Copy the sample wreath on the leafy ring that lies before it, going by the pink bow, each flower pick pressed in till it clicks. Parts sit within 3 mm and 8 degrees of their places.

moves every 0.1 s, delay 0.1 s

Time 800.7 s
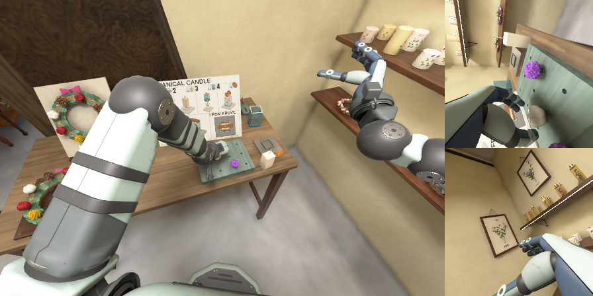C550 R564546351450499587580462546081t513490603i518589604m503590605r489590602e618551249 L493653366473584546414500450041t513487605i520434605m505434605r492466555e468545307

L500512499t500496500i500505500m500505500
L499507499t500496500i500505500m500505500
Lt500496500i500505500m500505500
Lt500501500i500506500m500499500
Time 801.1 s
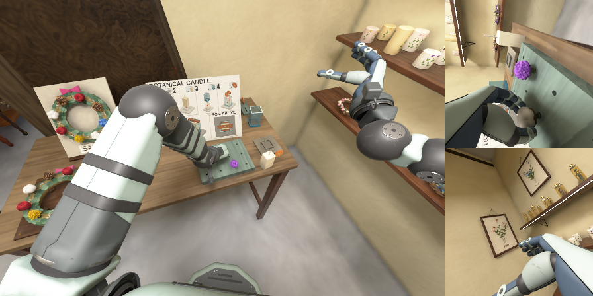C550 R564546351450499587580462546081t513490603i518589604m503590605r489590602e618551249 L493658366473584546414500450032t513484605i520439605m505439605r492466555e468550309

L499500499t501494499i499503499m500502499
Lt501487497i499505498m500505498r500500498
Lt502483496i499505498m500507498
Lt501487498i499505499m500504499r500500497
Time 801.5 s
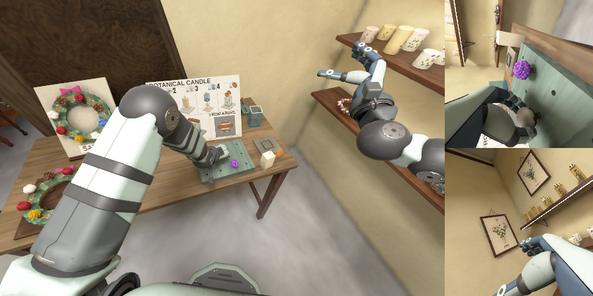C550 R564546351450499587580462546081t513490603i518589604m503590605r489590602e618551249 L493658366473584546414500450030t512483604i520441605m505440605r492466554e468550309

Lt501488498i499506499m500505499
Li499507499m500506499r500500498
L498500499t501487498r500500498
Lm500506498r500500498
Lt501486497r500500498
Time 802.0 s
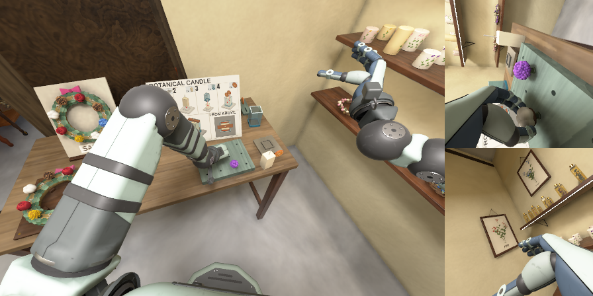C550 R564546351450499587580462546081t513490603i518589604m503590605r489590602e618551249 L493658366473584546413500450029t512483604i520441605m505440605r492466551e468550309

Lm500506498r500500498
Li499508498r500499498
L498499499t501486497m500507498r500499498
L498493499t502485497
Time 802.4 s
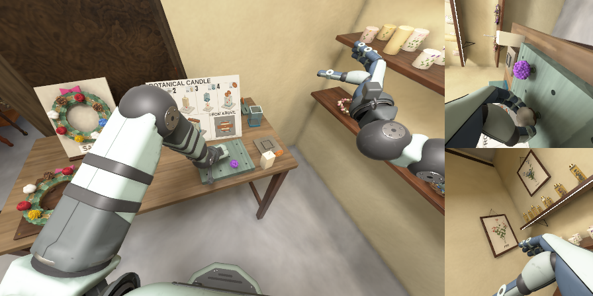C550 R564546351450499587580462546081t513490603i518589604m503590605r489590602e618551249 L493658366473584546414500450029t512482604i520441605m505440605r492466549e468550309

L498485499r500499499
L497474499
L493466500t501484496r500499499
L478464502500498500500i499509498m500507498
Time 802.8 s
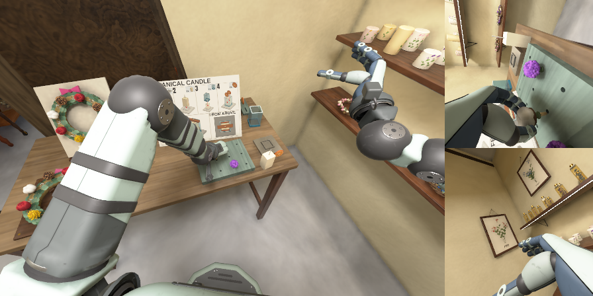C550 R564546351450499587580462546081t513490603i518589604m503590605r489590602e618551249 L492650366473584546414500450029t513482605i520441605m505440605r492464547e467545307

L461467504500496500500
L450474503500495500500t501483496m500508498
L446482501500494500500
L445487498500494500500
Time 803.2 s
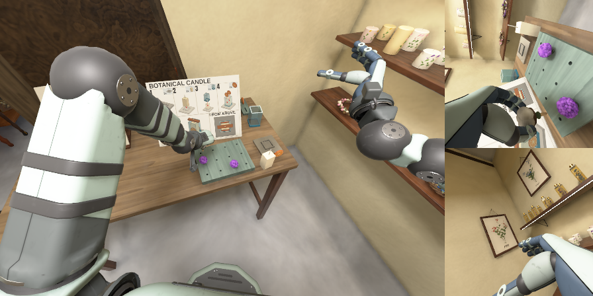C550 R564546351450499587580462546081t513490603i518589604m503590605r489590602e618551249 L476638367470584545417500445029t513482604i520441605m505441605r492464547e459534303

L444489495500495500500
L444491492500495500500
L444493489500494500500
L444495487500494499500e461496492
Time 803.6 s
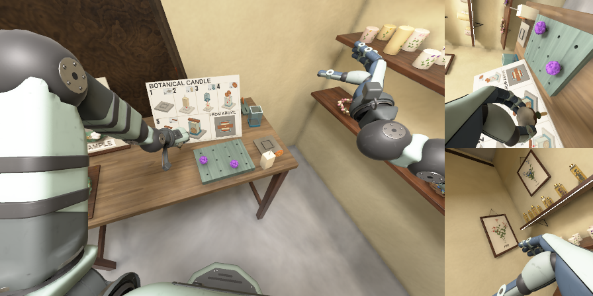C550 R564546351450499587580462546081t513490603i518589604m503590605r489590602e619551249 L452634365467584542421500438029t513482604i520441605m505441605r492464547e445529300

L445496485500494500500e460497490
L445496484500494500500e463498488
L446497482500495500500
L447497480500495500500
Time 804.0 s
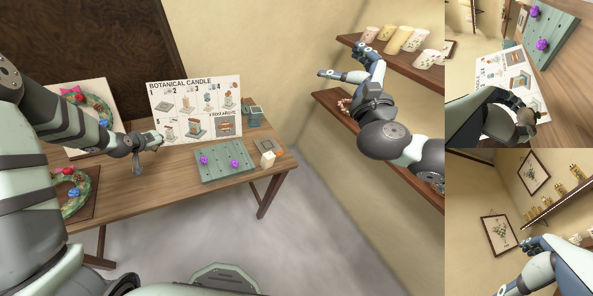C550 R564546351450499586580462546081t513490603i518589604m503590605r489590602e619551249 L429632359463584539427500432029t513482604i520441605m505441605r492464547e429527295

L448498478500494500500
L448498476500494500500
L449499475500495500500t500483496m500508497
L450499473500495500500
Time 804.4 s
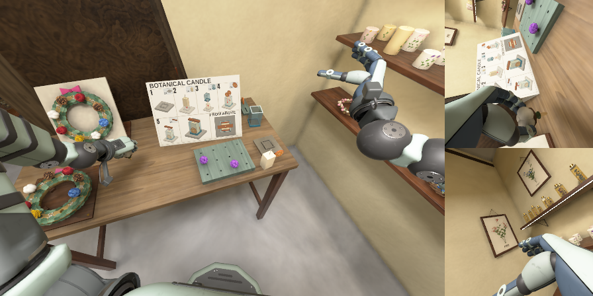C550 R564546351450499586580461546081t513490603i518589604m503590605r489590602e619551249 L407631350460584536433500426029t513482604i520441605m505441605r492464547e415527288

L450500472500494500500
L451501470500494500500
L453502469500494500500e483506487
L455503467500495500500e488508495
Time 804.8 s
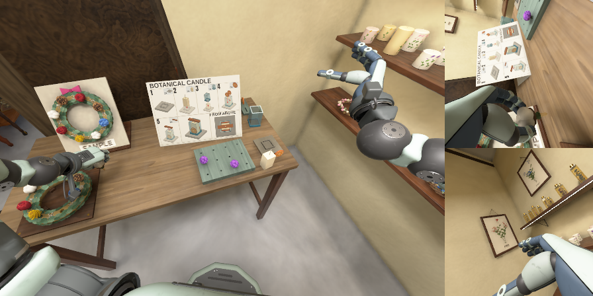C550 R564546351450499586580461546081t513490603i518589604m503590605r489590602e619551250 L387632338458585533439500421029t512482604i520441605m505441605r492464547e404528279

L456504466500495500500e490510501
L457506464500495501500e485512497
L458509463500494501500e482516496
L460513462500494500500e480521496
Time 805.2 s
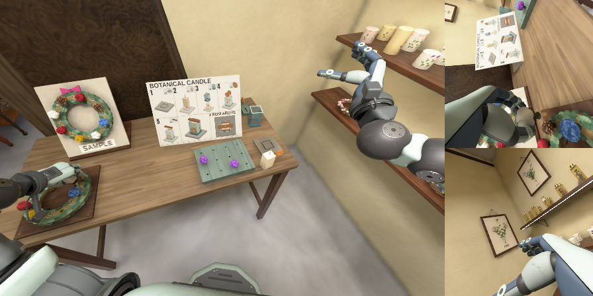C550 R564546351450499587580461546081t513490603i518589604m503590605r489590602e619551250 L370633325456584530444500417029t512482604i520441605m505440605r492464547e398532277

L465517462500495500500e478523492
L474521469500497500500
L483523479500498500500
L492520489
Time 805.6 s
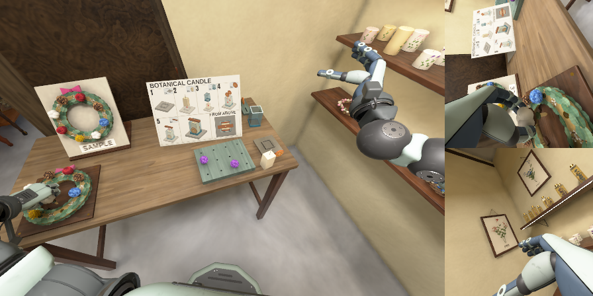C550 R564546351450499587580461546081t513490603i518589604m503590605r489590602e619551250 L356640311454585527450500414029t512482604i520441605m505440605r492464547e390541274

L498515495500499501500
L501508498
L501502499
hold
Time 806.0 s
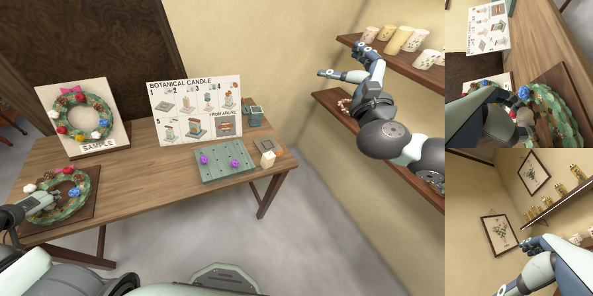C550 R564546352450499587580461546081t513490603i518589604m503590605r489590602e619551250 L353647308453584526451499413029t512482604i520441605m505440605r492464547e385546272

hold
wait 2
L502499499
hold
hold
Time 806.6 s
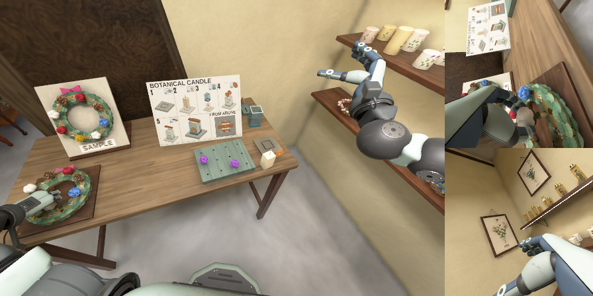C550 R564546352450499587580461546081t513490603i518589604m503590605r489590602e619551250 L353647308453584526451499413029t512482604i520441605m505440605r492464547e385546272

hold
L502501499
L503503499
L502505499
L501506499
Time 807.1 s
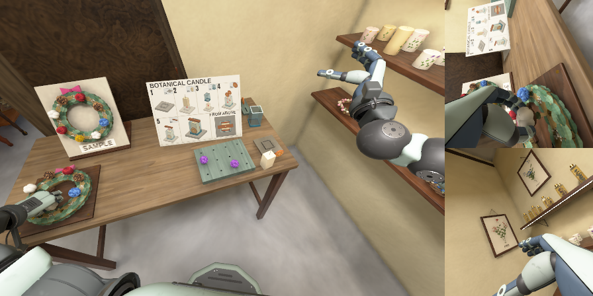C550 R564546352450499587580461546081t513490603i518589604m503590605r489590602e619551250 L354648308453584526451499413029t512482604i520441605m505440605r492464547e385547272

L500507499
L500506499
L500503499
L501501499
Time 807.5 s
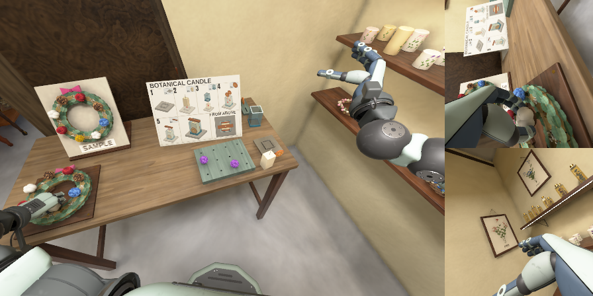C550 R564546352450499587580461546081t513490603i518589604m503590605r489590602e619551250 L354651308453584526451499413029t512482604i520441605m505440605r492464547e384549272

Lt502484496
hold
L500499499501500499500t503480494i499510497m500510496
L499502499501500497500t504469488i499516495m499515493r500500501
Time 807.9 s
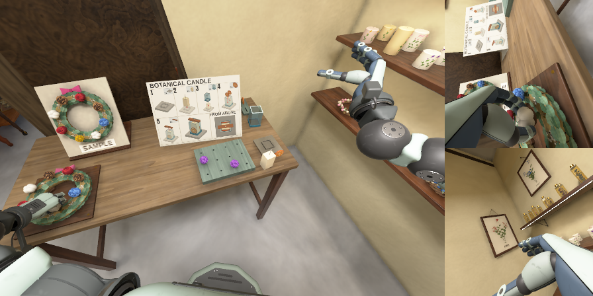C550 R564546352450499587580461546081t513490603i518589604m503590605r489590602e619551250 L354651308453584526451499413029t512482604i520441605m505441605r492464547e384549272

L498504499500500496500t504466486i498518494m499517493
L499505499500500497500t504465485i498519494m500517493
L499506498
L499507498m500517493r500500499
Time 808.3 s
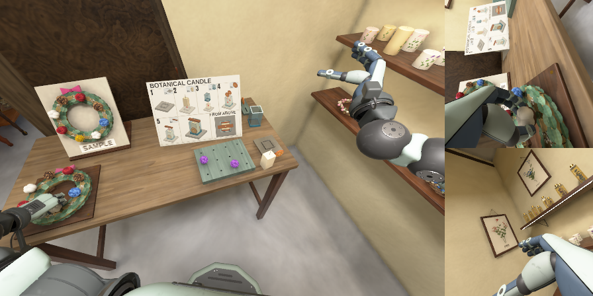C550 R564546352450499587580461546081t513490603i518589604m503590605r489590602e619551250 L353653308457586526451502413027t513481604i521441605m504441604r492464548e382551271

L499507499
L499509498
L498510498
L497510498
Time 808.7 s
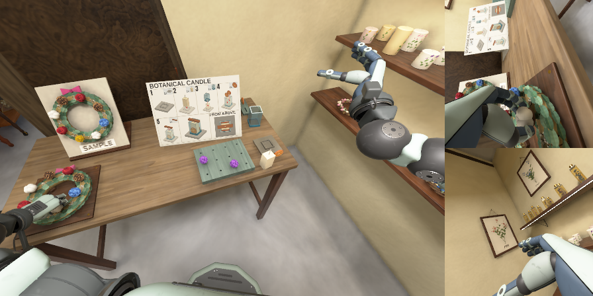C550 R564546352450498587580462546081t513490603i518589604m503590605r489590602e618551251 L352655309457586527451503413027t511481604i521442605m505441605r492464547e380554271

hold
hold
L498503498t505470490i497515496m500514496
L500498498t505474492i497513496m500512496
L500496499t504477494i497512497m500511497
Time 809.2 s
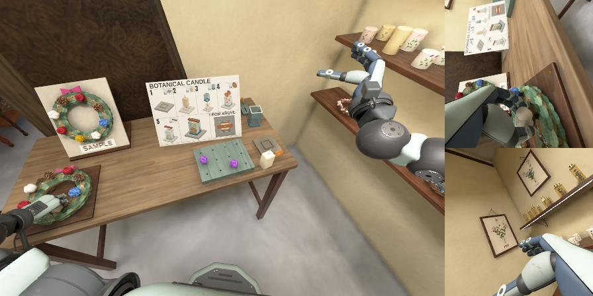C550 R564546352450499587580462546081t513490603i518589604m503590605r489590602e618551251 L353655308457586527451503413027t511481604i521442605m505441605r492464547e380554271

L500495499t503479495i498511498m500510497
Lt502481495i499510498m500509497
Lt501482495m500509497
Lt501483495i498510497
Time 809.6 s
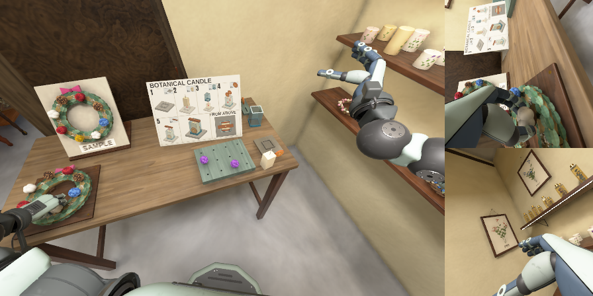C550 R564546352450499587580461546081t513490603i518589604m503590605r489590602e619551250 L354654308457586526451502413028t512482604i521441606m505441605r492464547e382552271

Lt500484496i498509498m500508497
Lt500488497i499507498m500506498
L501499499t500496500i500502500m500502500
L501501499t499500500i501500500m499500500
L501502499t499500500i500499500m500499500
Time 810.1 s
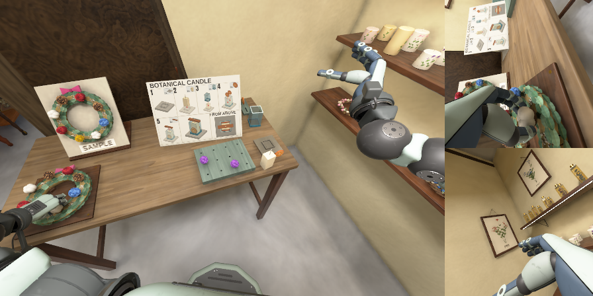C550 R564546351450499587580461546081t513490603i518589604m503590605r489590602e619551250 L353654308457586527451502413030t512483605i521441606m505440606r492464547e382553271

Lt500500499i500499500
L500500499i500499500m500499500
L500498499t501502500i500497500m500497500
L501495498t501506500i499493500m500493500r500501502
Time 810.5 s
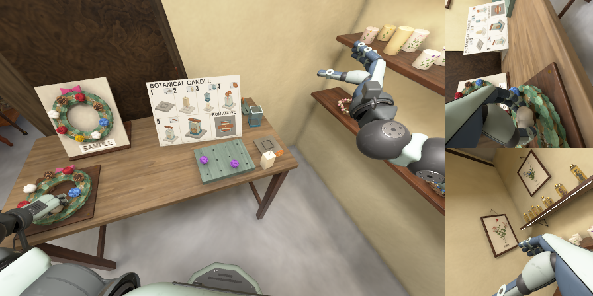C550 R564546352450499587580461546081t513490603i518589604m503590605r489590602e619551250 L353655308457586526451502413032t512484604i522439606m505439605r492464547e382553271

L501491498t501509501i499491500m500491500r500501504
L499483496t500510500i499490500m500490500r500500505
L497476494t500508500i499491500m500491500r500501505
L493469488r500501504
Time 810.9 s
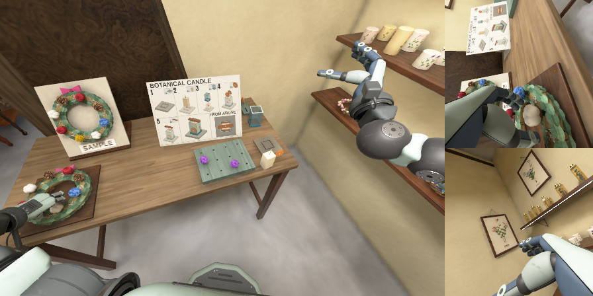C550 R564546352450499587580461546081t513490603i518589604m503590605r489590602e619551250 L353650307457586526451502413052t513493605i521428606m505428606r492465551e383550271

L488466481r500501503
L481468473r500501502e502487489
L476474467
L474481463r500500501
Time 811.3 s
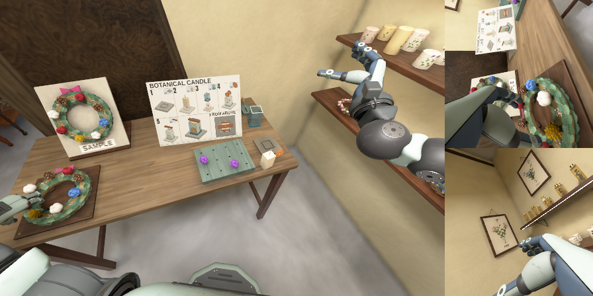C550 R564546351450499587580461546081t513490603i518589604m503590605r489590602e619551250 L346637299457586526451502413060t513497604i520424606m505424606r492466555e386543270

L473487462
L476492467
L480495473
L486497480
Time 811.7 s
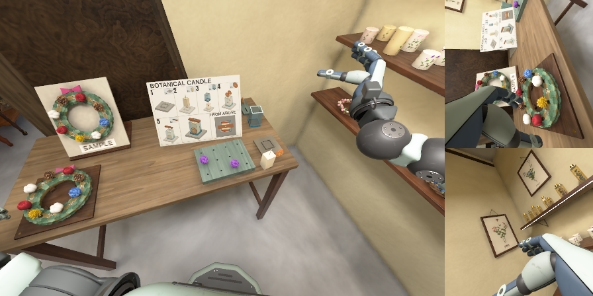C550 R565546352450499587580461546081t513490603i518589604m503590605r489590602e619551250 L336632285457586527451502413060t513497604i520424606m505424606r492466555e382546262

L491499486
L496499493
L499499497
hold
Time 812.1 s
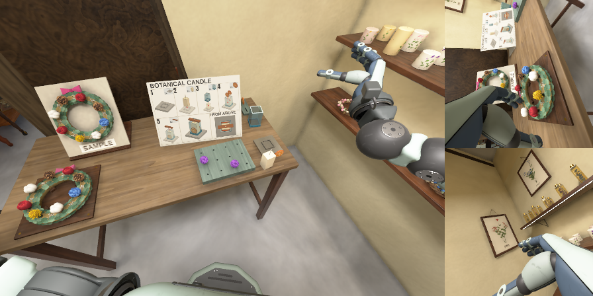C550 R565546352450499587580461546081t513490603i518589604m503590605r489590602e619551250 L332631280457586527451502413060t513497604i520424606m505424606r492466555e379550258

hold
hold
hold
hold
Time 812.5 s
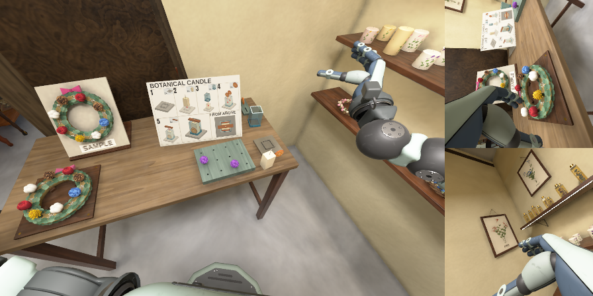C550 R564546352450499587580461546081t513490603i518589604m503590605r489590602e619551250 L332631280457586527451502413060t513497604i520424606m505424606r492466555e379550258

hold
hold
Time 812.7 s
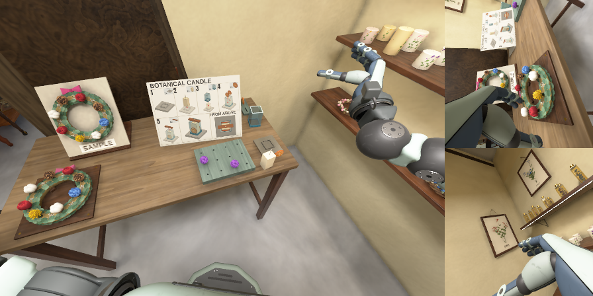C550 R564546352450499587580461546081t513490603i518589604m503590605r489590602e619551250 L332631280457586527451502413060t513497604i520424606m505424606r492466555e379550258

hold
L501499499
done
